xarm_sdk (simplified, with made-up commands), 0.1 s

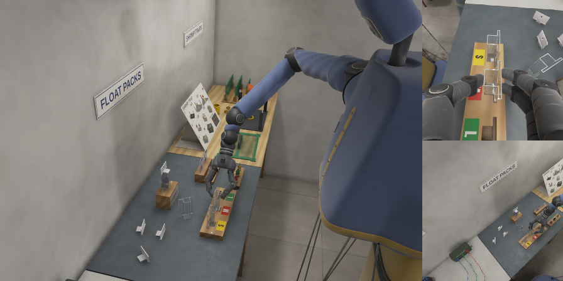R 567 -219 113, 0 68 -74, 100 1 1, 26, tips 0 -25 176, 15 23 178, -15 24 178. Base. Camera 288 994 1103, 22 -84 -50, -96 -27 3
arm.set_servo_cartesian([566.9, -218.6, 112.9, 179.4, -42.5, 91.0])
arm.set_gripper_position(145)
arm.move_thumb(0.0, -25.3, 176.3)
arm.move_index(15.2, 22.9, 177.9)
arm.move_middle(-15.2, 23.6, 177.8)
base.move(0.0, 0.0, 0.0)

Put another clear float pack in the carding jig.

arm.set_servo_cartesian([567.0, -218.5, 107.6, 179.4, -42.6, 91.0])
arm.set_gripper_position(62)
arm.move_thumb(0.0, -21.3, 175.1)
arm.move_index(15.2, 20.3, 177.3)
arm.move_middle(-15.2, 21.8, 177.1)
